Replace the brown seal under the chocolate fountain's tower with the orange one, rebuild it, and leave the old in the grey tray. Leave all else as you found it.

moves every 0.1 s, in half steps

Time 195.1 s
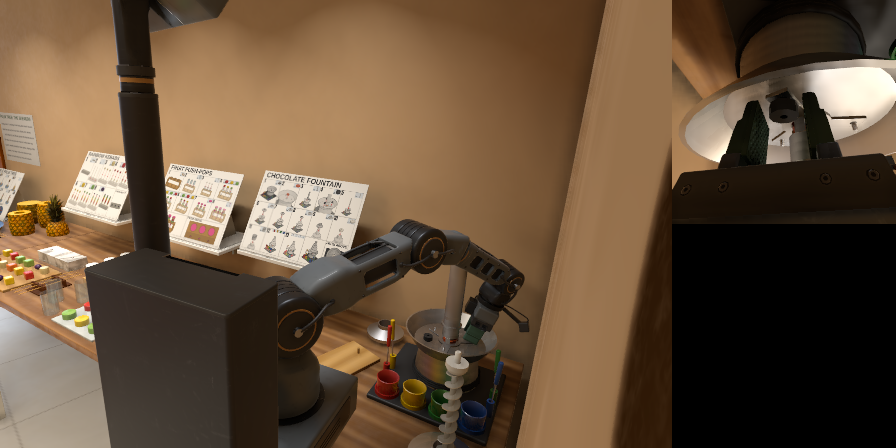C516 R597649496471595510468500405035e545569451

hold
hold
R500498500500500500465
hold
hold
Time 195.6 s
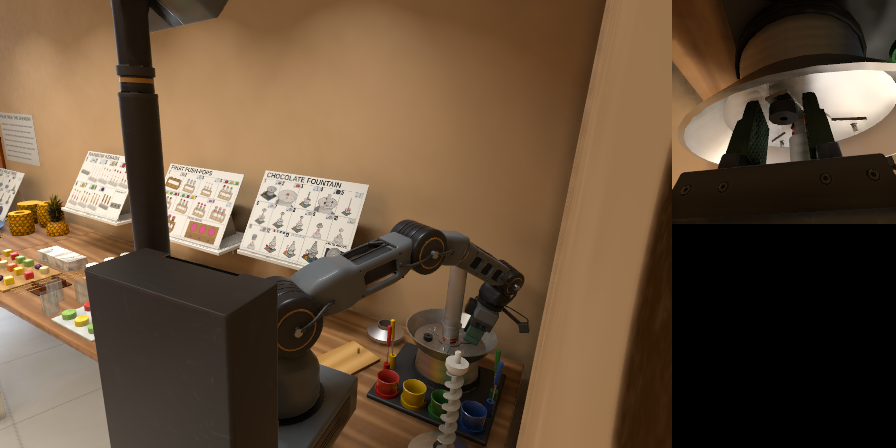C516 R597649496471595510468500405031e545569451

hold
hold
hold
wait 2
R500500500500508500500
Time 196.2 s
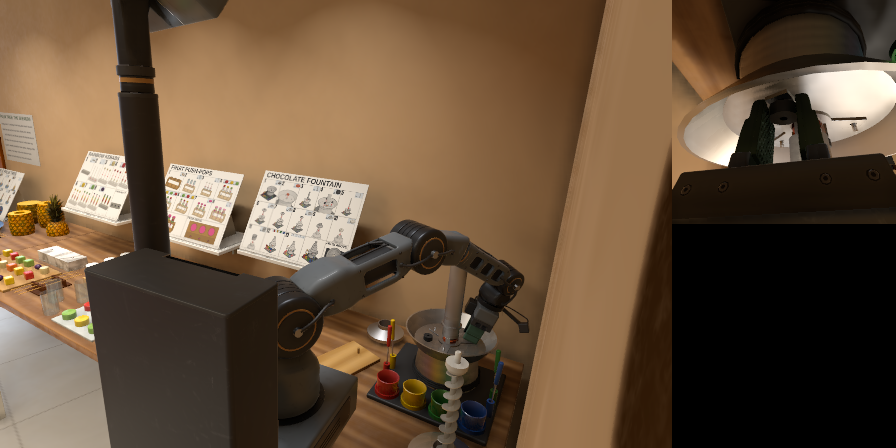C516 R597649496471595510468500405024e545569451

R500500500500516500500
R500500500500520500500
R500500500500522500500
R500500500500522500500
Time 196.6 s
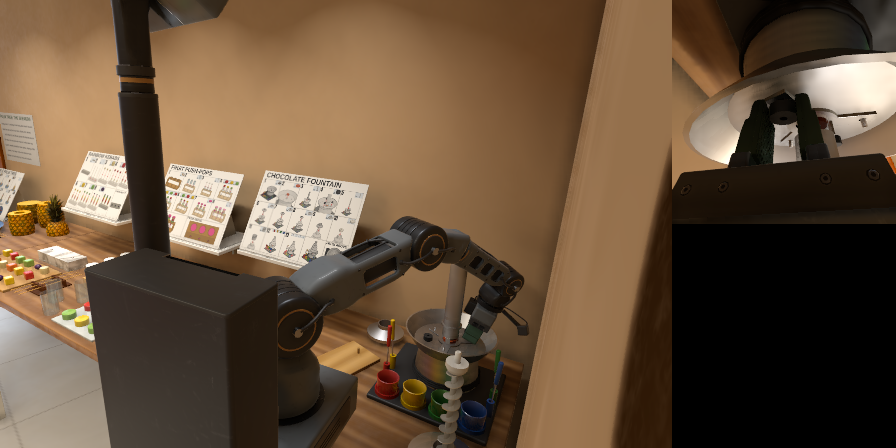C516 R597649496473595514454500411024e545567450

R500500500500522500500
R500500500500522500500
R500500500500520500500
R500500500500516500500
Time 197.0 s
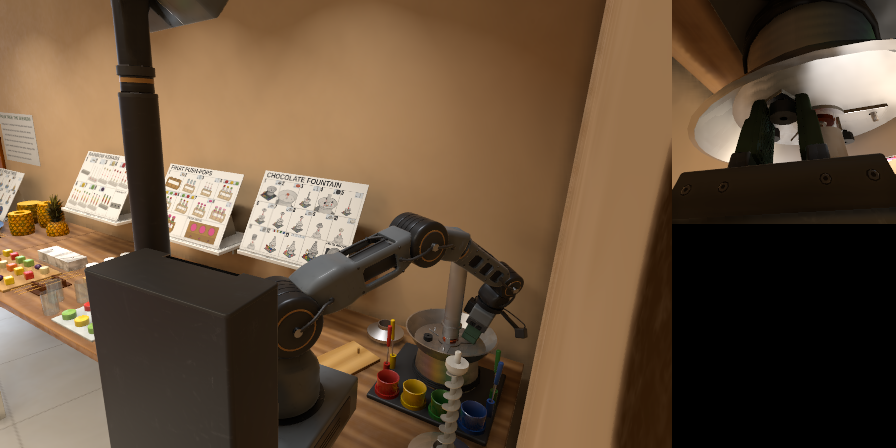C516 R597649497475595518443500418024e544565449

R500500500500510500500
R500500500500508500500
R500500500500510500500
R500500500500510500500
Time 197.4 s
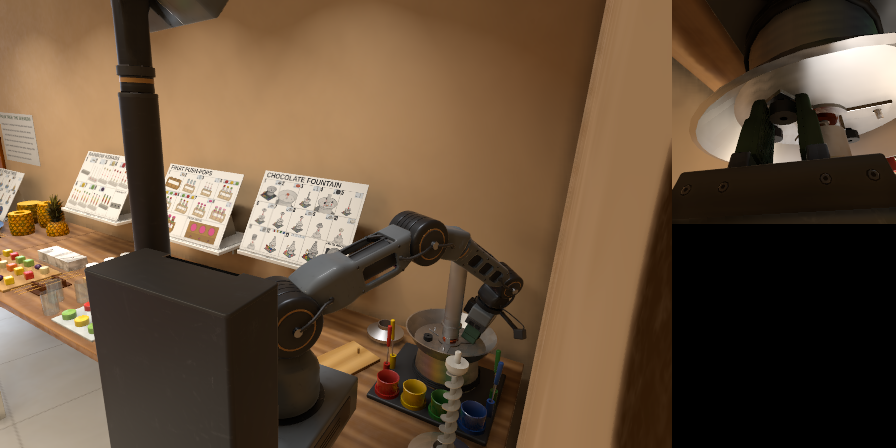C516 R597649497476595519438500422024e544564449

R500500500500508500500
R500500500500508500500
R500500500500510500500
R500500500500510500500
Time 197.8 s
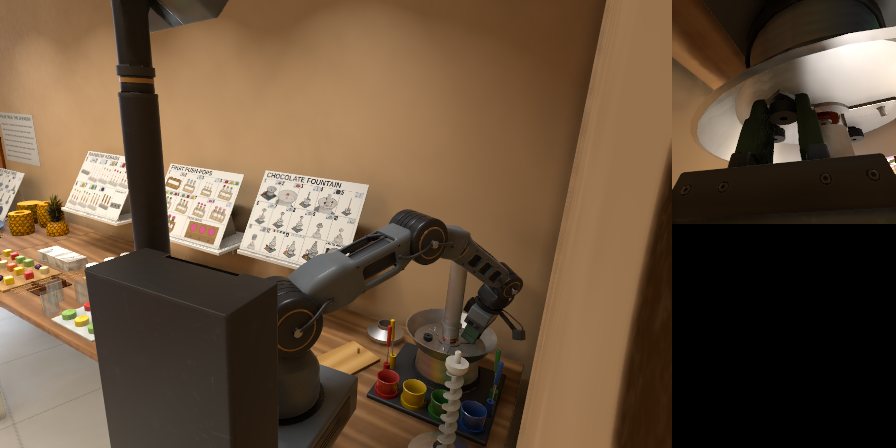C516 R597649497477595520434500425024e544563449

R500500500500508500500
R500500500500508500500
R500500500500510500500
R500500500500510500500
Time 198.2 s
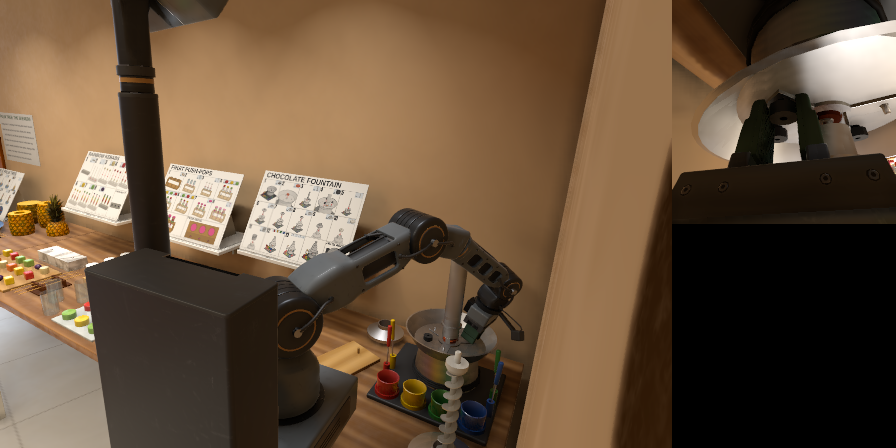C516 R597649497478595521431500428024e544562448

R500500500500510500500
R500500500500510500500
R500500500500510500500
R500500500500508500500
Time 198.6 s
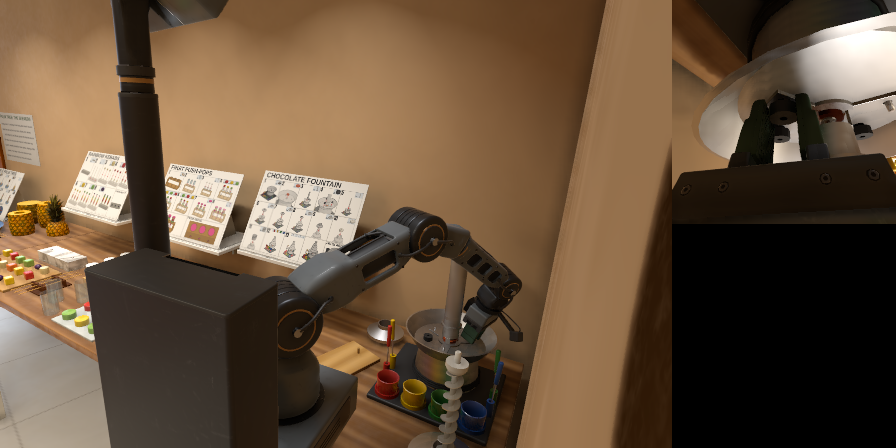C516 R597649497479595522427500431024e543561448

R500500500500508500500
R500500500500510500500
R500500500500510500500
R500500500500510500500
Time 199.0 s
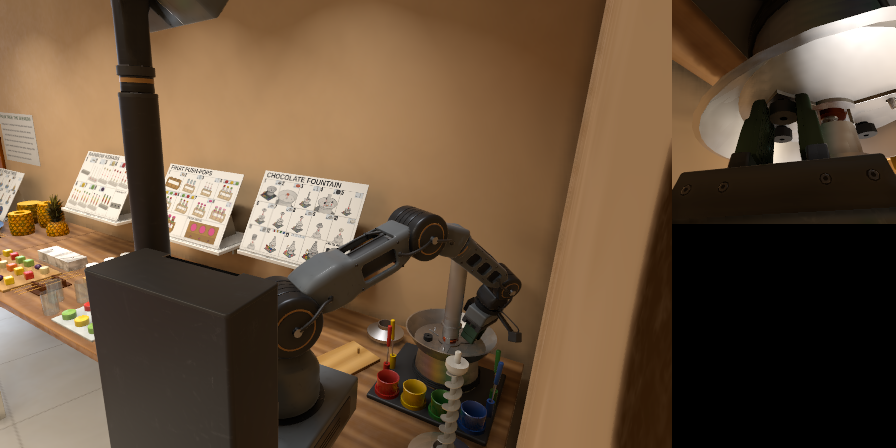C516 R597649497480595523424500434024e543561448

R501500498500510500500
R500500500500498500500
R500500500500496500500
hold
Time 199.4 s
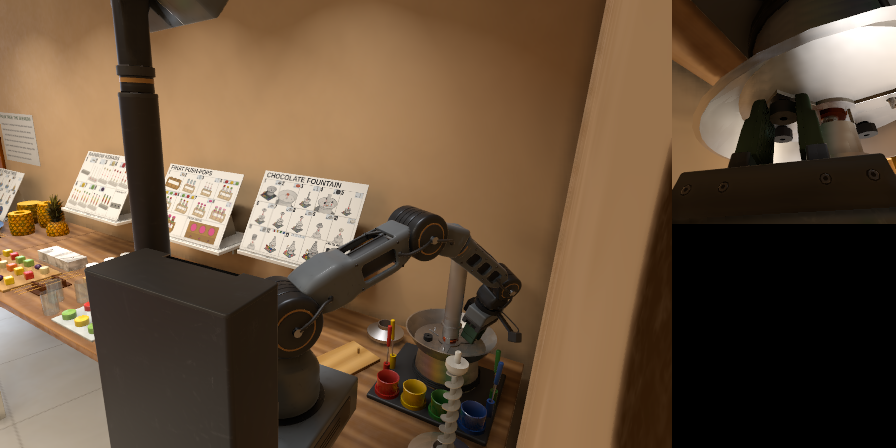C516 R597649497480595523424500435024e543561448

hold
hold
R500500500500500500512
hold
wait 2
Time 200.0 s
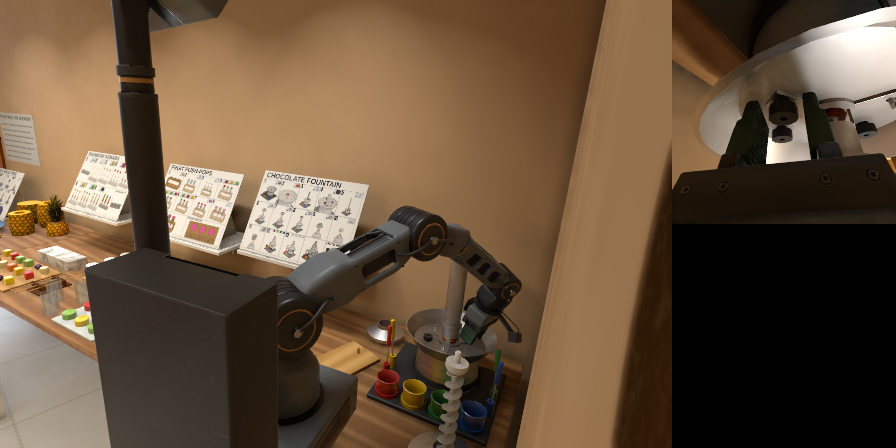C516 R597650497480595523424500435036e543561448

hold
hold
R501480498500502500500
R503464492500504500500
R502464477501518498500
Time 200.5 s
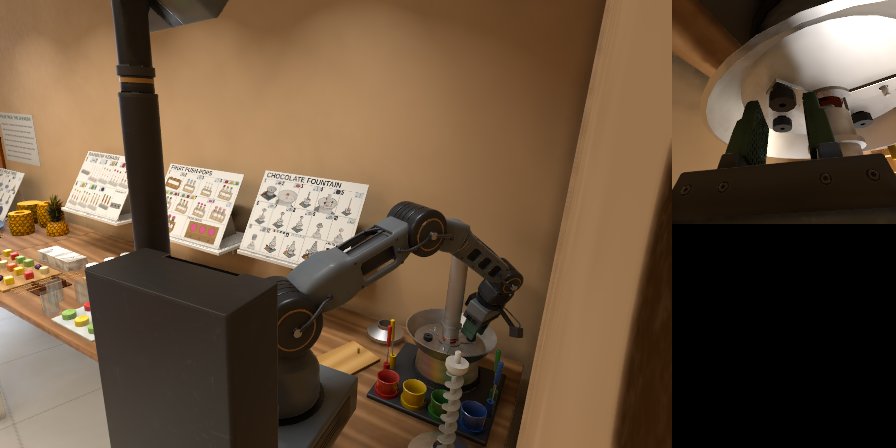C516 R597645495481595524423500437036e542558447

R495476465501532498500
R481478451500546500500
R465476443499556502500
R444472449499560502500
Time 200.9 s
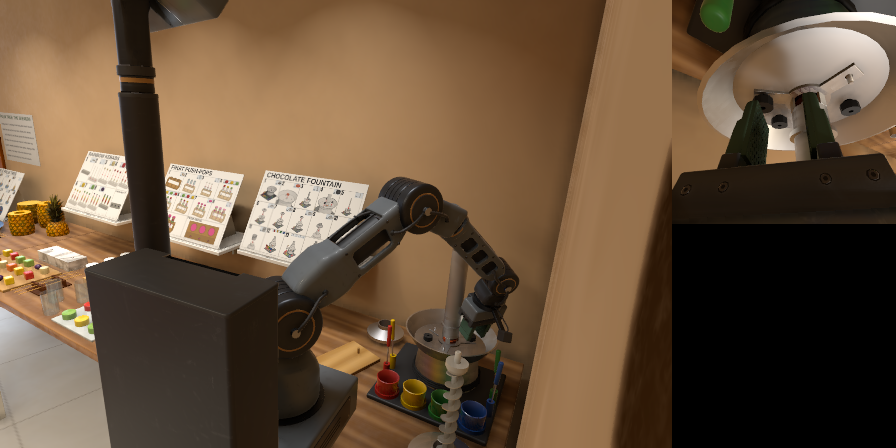C516 R592640485491595529405500469036e537544441

R430468463500560500500
R422466479501558498500
R421470490501558496500
R426476500503556497500
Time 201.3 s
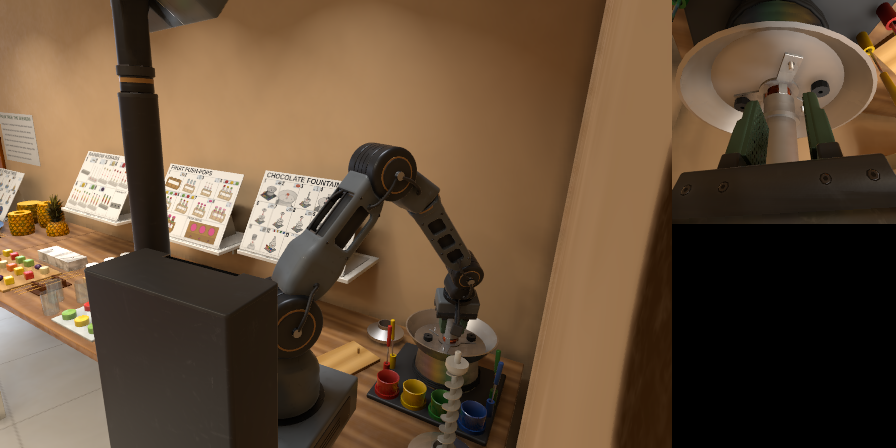C516 R576633481507595531401503512036e522528435

R436484507503554497500
R451496519503550499500
R466508531502546501500
R482520540501540504500
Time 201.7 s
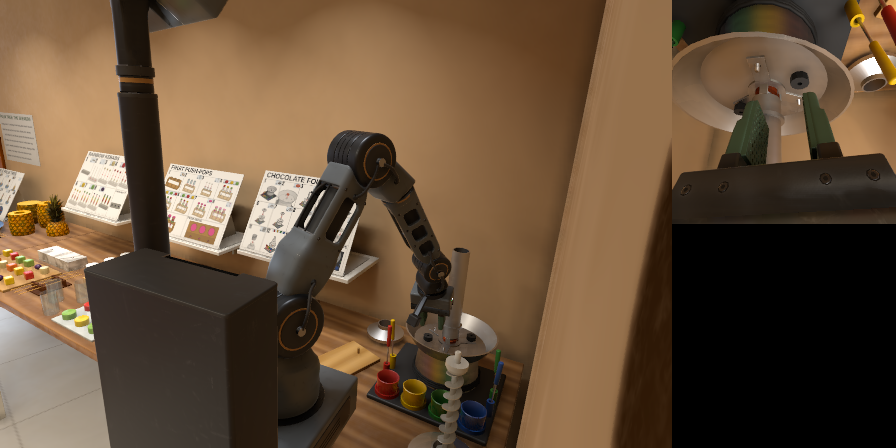C516 R566633485518594528411503546036e513523436

R493530546502536507500
R503536546500534506500
R507540541499530504500
R509542530499522504500
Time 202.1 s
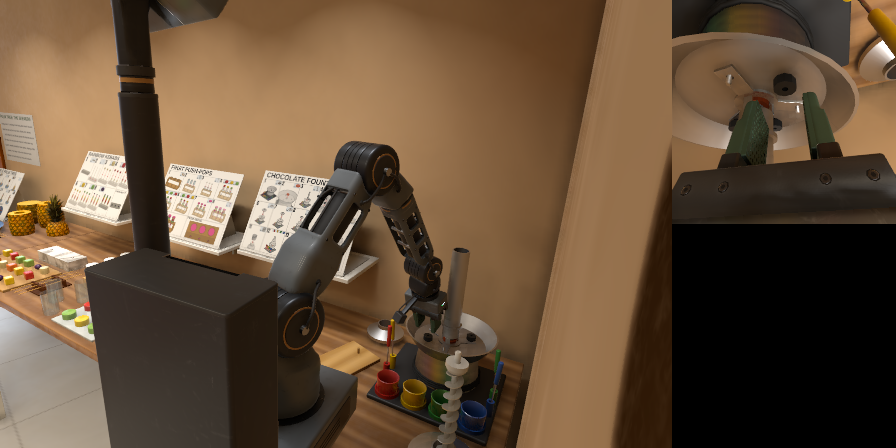C516 R567641494521595523424501565036e516528444

R509540518501512503500
R506524506
hold
hold
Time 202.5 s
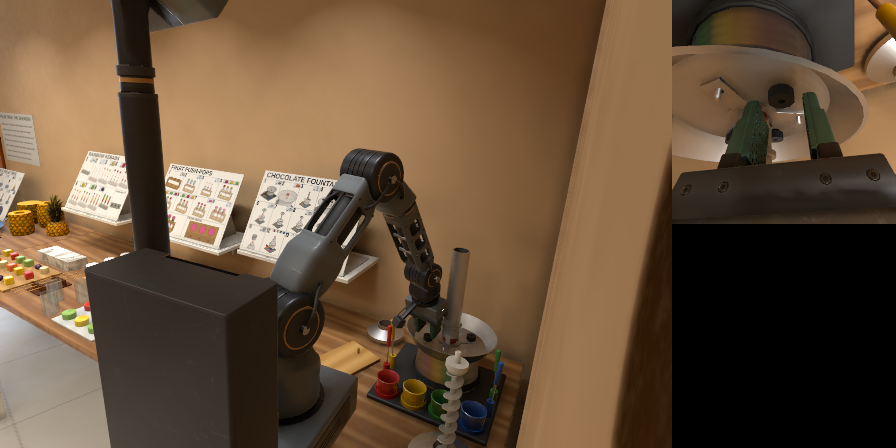C516 R568645496521595523426500568036e519532448

R500500500
hold
R500506500
R502514501
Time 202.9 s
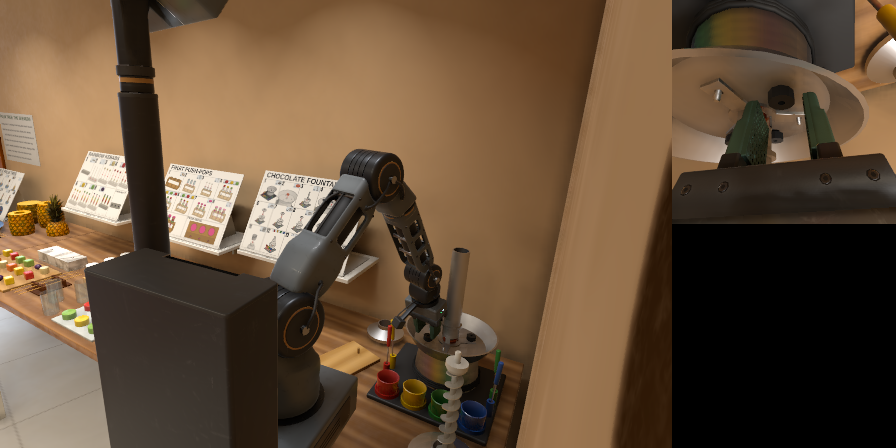C516 R568646496521595523426500568036e519532448

R504522501
R504524501
R502518501
hold
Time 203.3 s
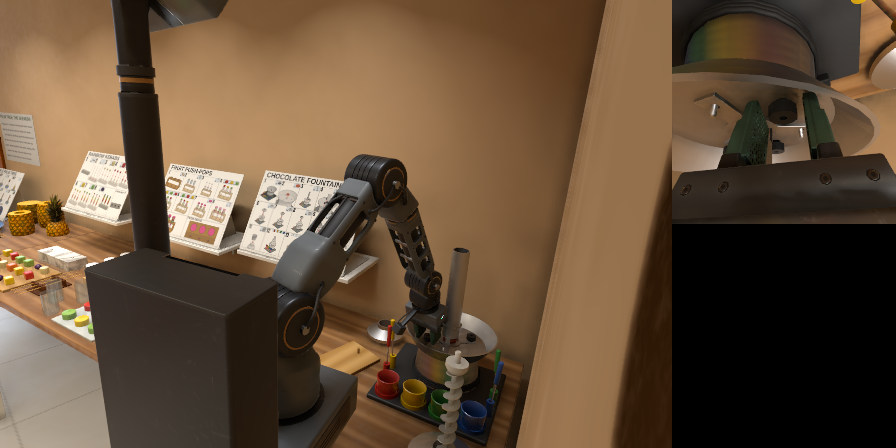C516 R568650496521595523426500568036e521535450

hold
R498500499500500500482
hold
R500500500
hold
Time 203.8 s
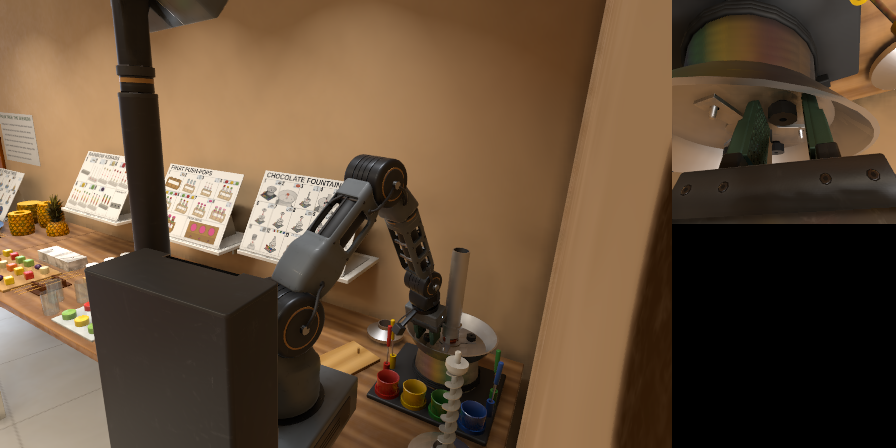C516 R568650496521595523426500568029e521535450

hold
hold
hold
hold
R501484498500500500490
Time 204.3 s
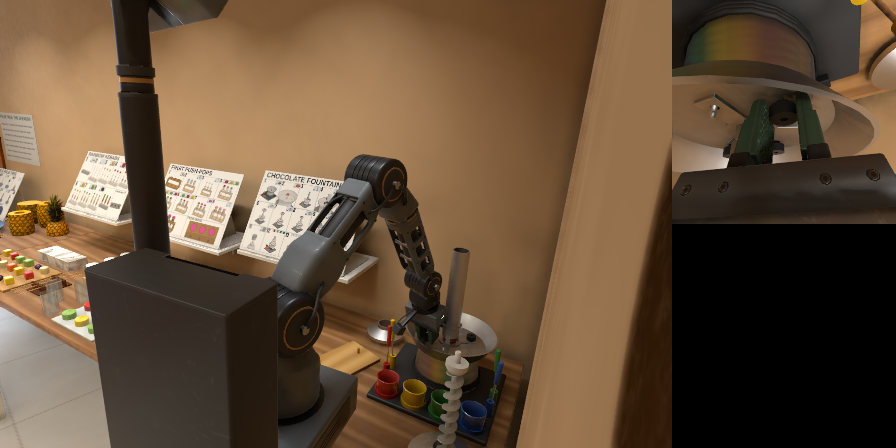C516 R568650496521595523426500568025e521535450

R503470492
R509468475
R514476458
R525486453
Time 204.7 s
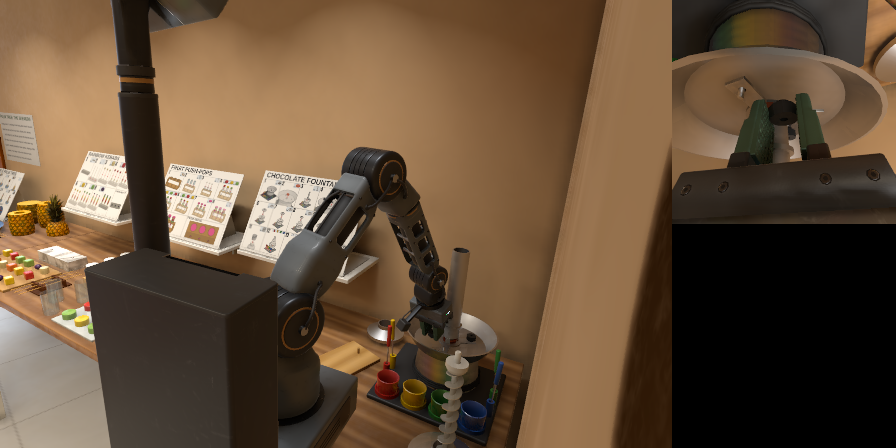C516 R570644490521595523426500568025e520531445

R533496454
R528506467
R520512479
R510510491498502499500
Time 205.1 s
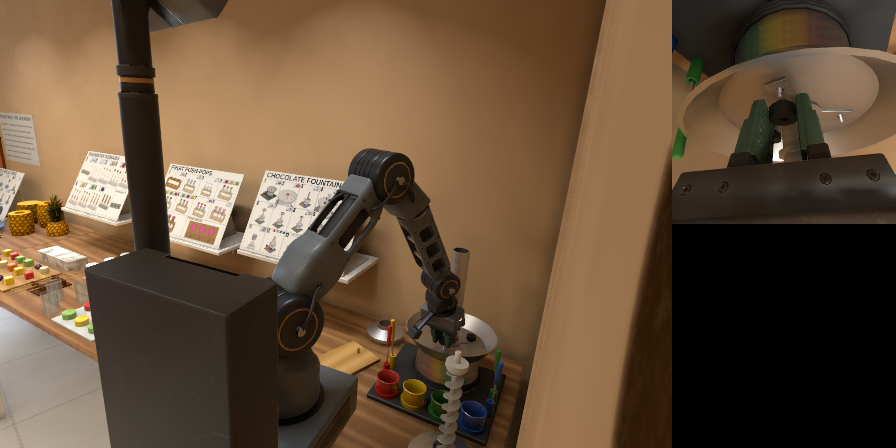C516 R576646484521595523427500568025e523531442

hold
hold
hold
hold
R502502501
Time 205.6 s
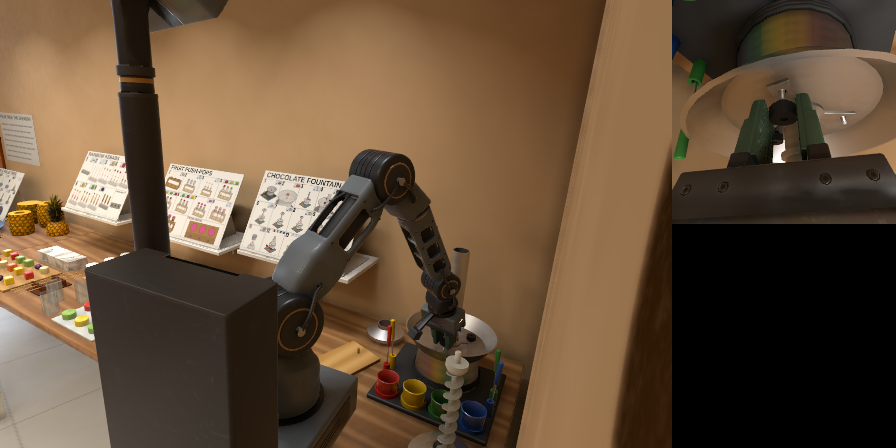C516 R576646484521595522427500568025e523532442

hold
hold
hold
R500502500
R500506500500498500500
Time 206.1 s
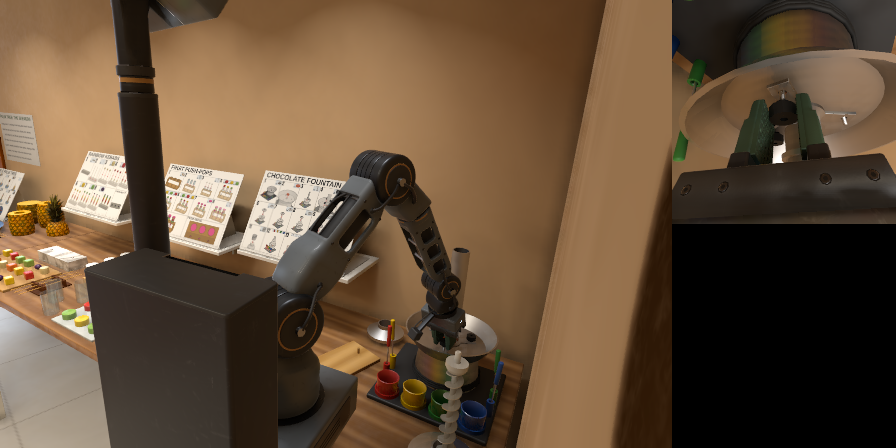C516 R576646484521595522427500568025e523532442

R500508500
R500508500
R500510500
R500510500
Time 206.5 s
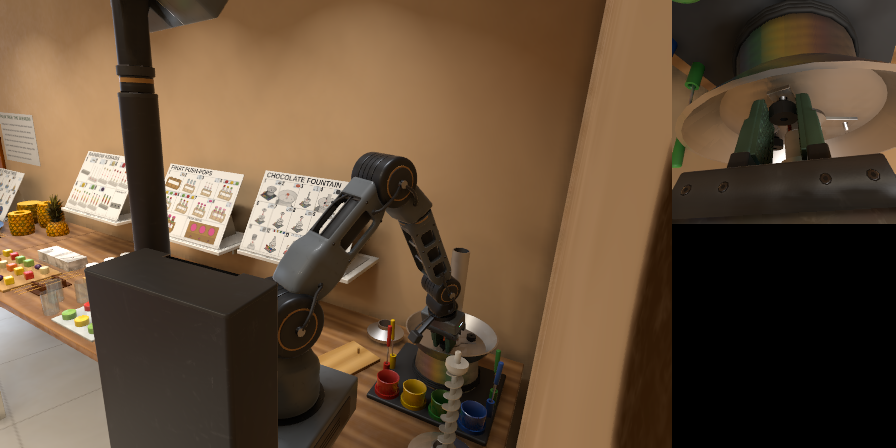C516 R576648484521595522426500568025e524533443

R500508500
hold
hold
R500500500
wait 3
R500500500500500500511
hold
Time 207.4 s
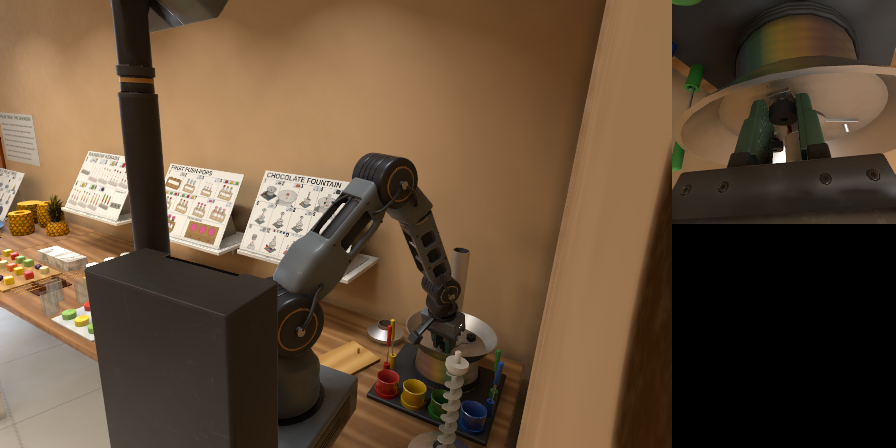C516 R576649484521595523426500568024e525533443

hold
hold
hold
hold
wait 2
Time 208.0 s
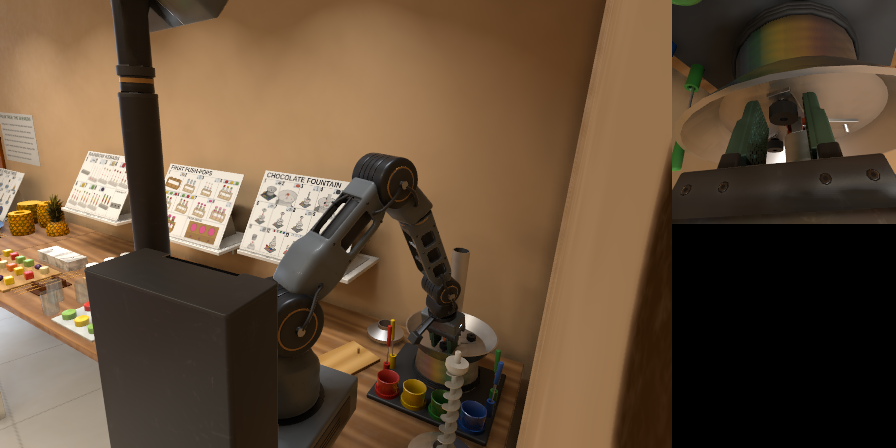C516 R576649484521595522426500568035e525533443

hold
hold
R497480497502504501500
R494460494502510505540
R489460490502528513540
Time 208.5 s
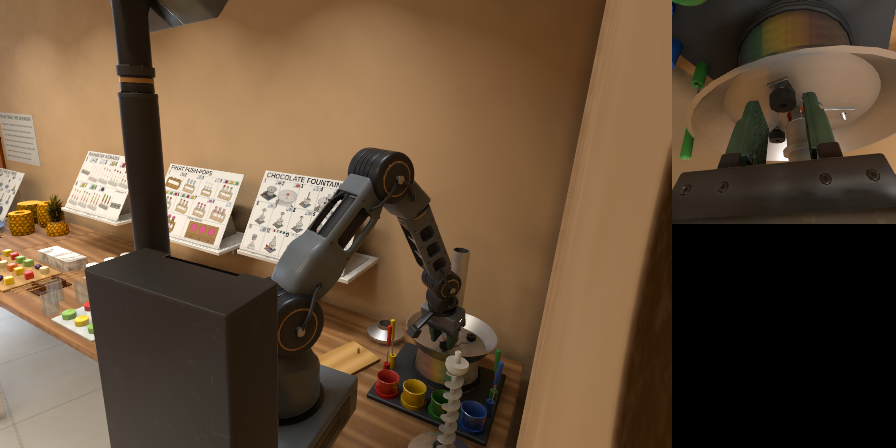C516 R575643483520595522431497572035e522531441

R484472486502546524540
R481482487501554528540
R481490487499556527540
R481498487497556527535
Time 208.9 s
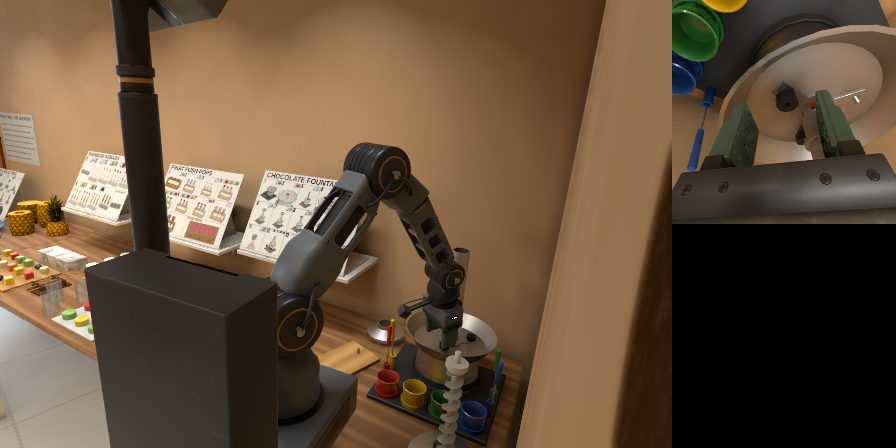C516 R571640480509598517466487593061e520528439

R480504485495556526500
R480502485493556525500
R480500485491556525500
R485500488491550520500
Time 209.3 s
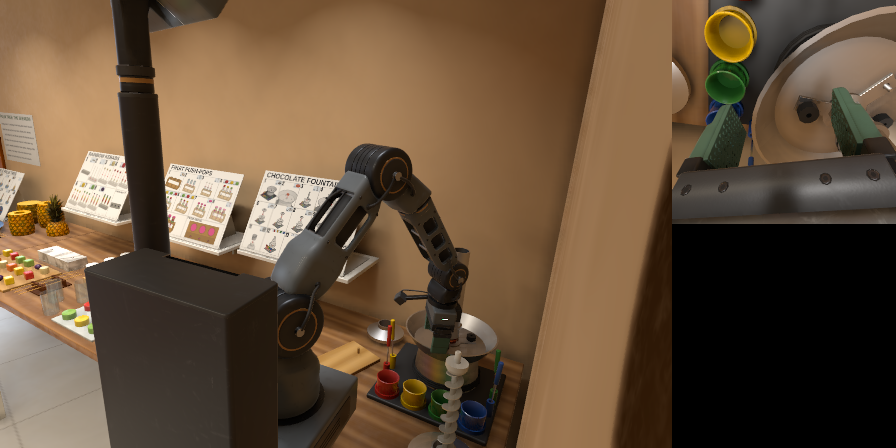C516 R567641477496599510508490599082e521529439

R490504492492540516500
R495518496494526511500
R499532502496512505500
R501526504499504502500
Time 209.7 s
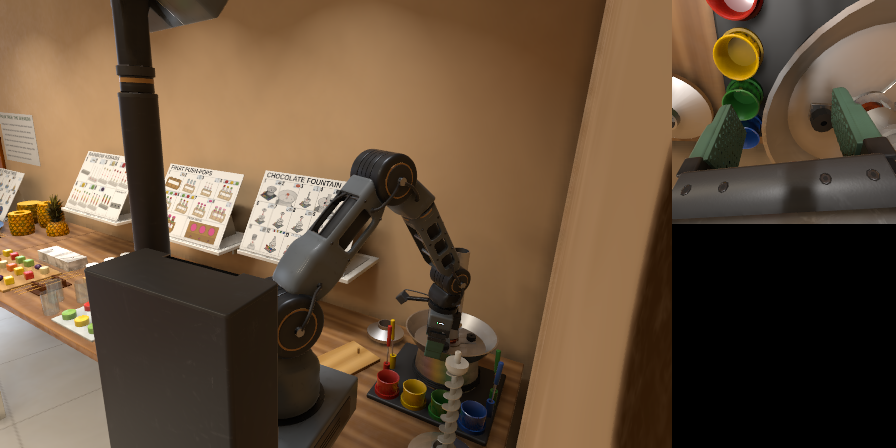C516 R566645476491599507525495597082e524531441

hold
hold
hold
R515504482
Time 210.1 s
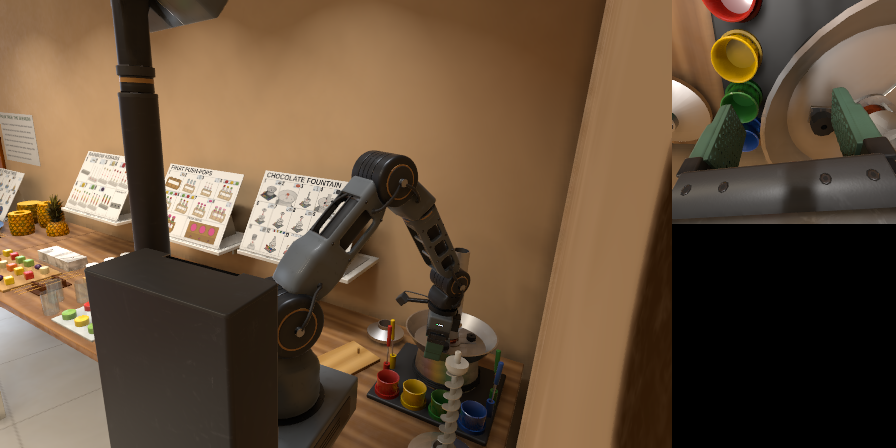C516 R566645476491599508525495597082e524532441

R526510469
R521514476
R505514491
R488510498
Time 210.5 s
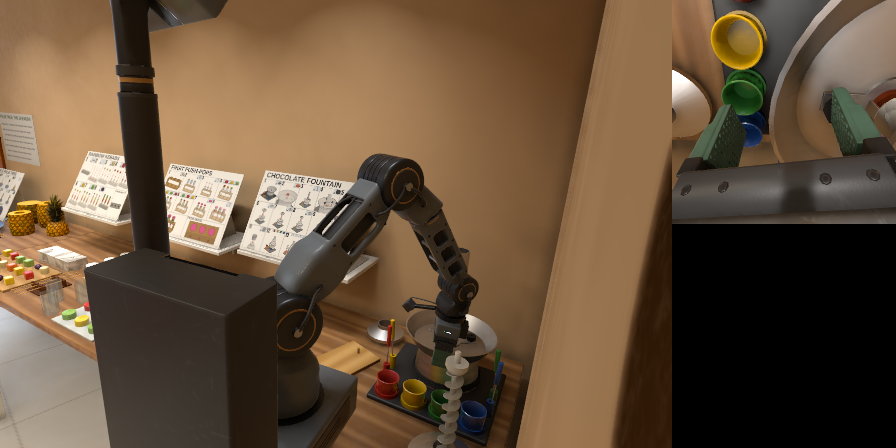C516 R570647472492599509525494597082e527533440

R477512498498500499500
R475512510
R481510525
R501510528
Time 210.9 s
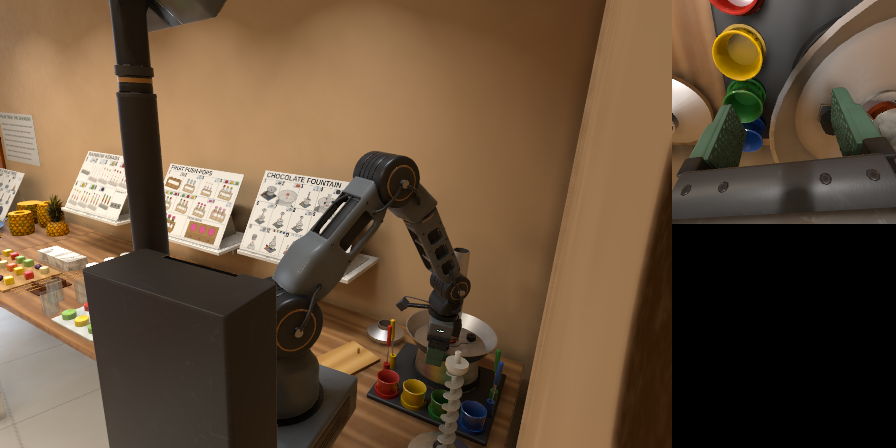C516 R566647475493599509526493596082e525532441

R518512521
R528512505
R527512488
R513512475
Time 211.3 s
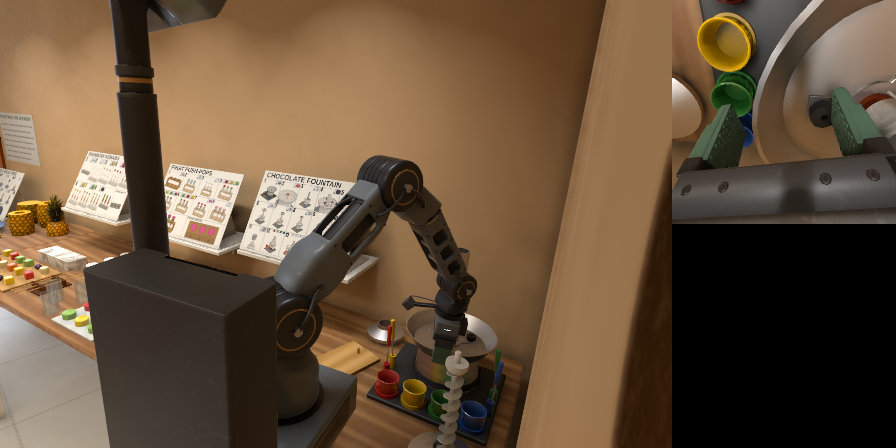C516 R570647476493599509525493597082e527534441

R496512469
R478510478
R469510491
R473510512
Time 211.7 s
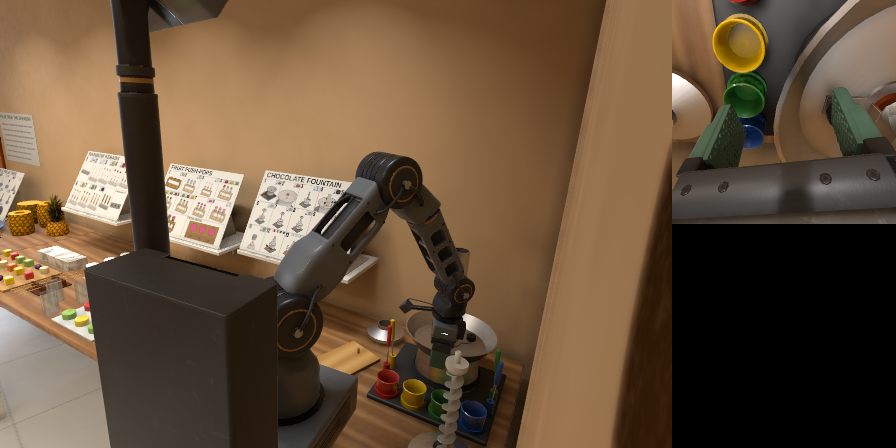C516 R568648472493599509525492596082e526533439

R483510526
R501510528
R518512521
R528512505
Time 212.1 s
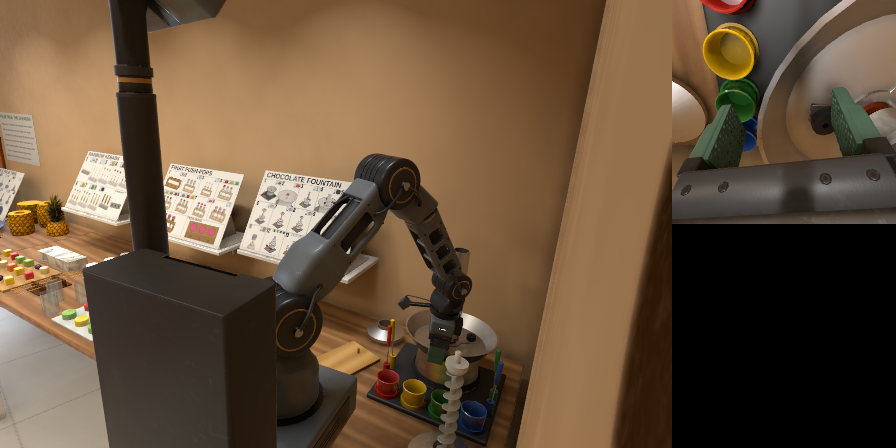C516 R568647476493599509525493597082e526534442

R527512488
R513512475
R495512471
R477512479
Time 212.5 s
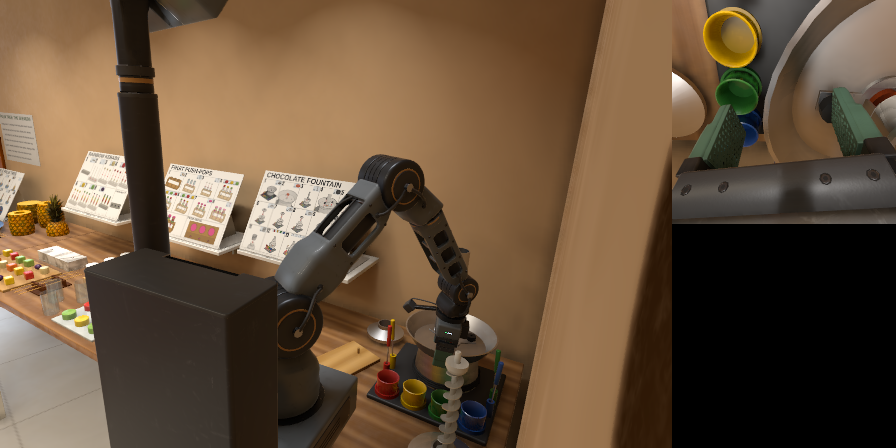C516 R571648473493599510525492597083e527534440

R469510491
R471510511
R481510525
R501512528
